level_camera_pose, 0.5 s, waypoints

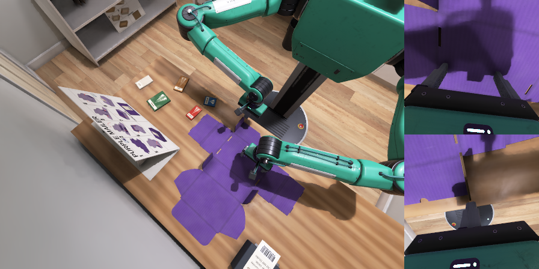R 205 770 385, 0 100 0, -76 0 65, 0. L 217 793 167, 0 100 0, -76 0 65, 99. Base. Camera 1628, -1 94 35, 100 1 0
R551693346500600500424500565000 L554698292500600500424500565099 B500500500

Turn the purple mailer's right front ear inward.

R545682339500600500424500565000 L554702292501600500424500565100
